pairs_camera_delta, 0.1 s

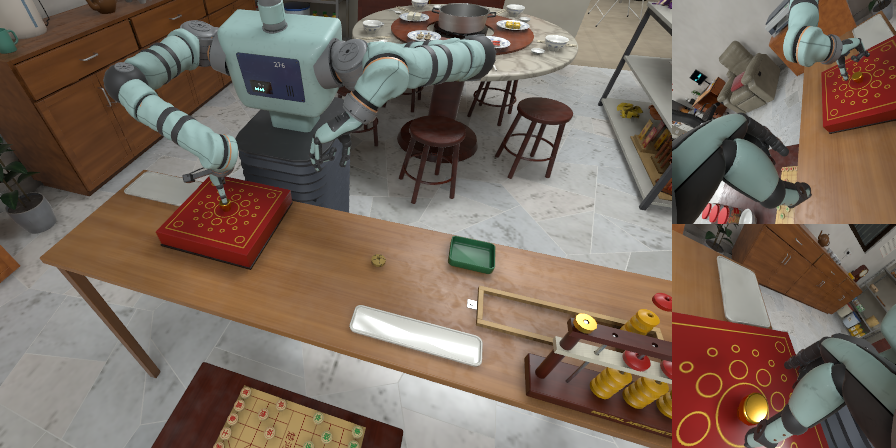R -307 -89 978, -1 72 69, -38 -64 67, 53, tips 13 -5 104, 13 84 106, 5 36 62. L -11 -119 732, 1 71 70, 95 -23 23, 23, tips 13 -14 104, 12 -65 105, 5 -36 62. Base. Camera 727, -1 -72 -70

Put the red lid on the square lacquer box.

R: position x=-8 y=-46 z=-7 rotation rx=+0.6 ry=-0.1 rz=+0.1 grip=-1 thumb thumb_x=+0 thumb_y=+0 thumb_z=+0 index index_x=-1 index_y=+0 index_z=-1 middle middle_x=+0 middle_y=+0 middle_z=+0 | L: position x=+0 y=+0 z=+0 rotation rx=-0.1 ry=+0.1 rz=+0.0 grip=-1 thumb thumb_x=+0 thumb_y=+0 thumb_z=+0 index index_x=+0 index_y=+0 index_z=+0 middle middle_x=+0 middle_y=+0 middle_z=+0 | base forward=+0 left=+0 turn_left=+0.0
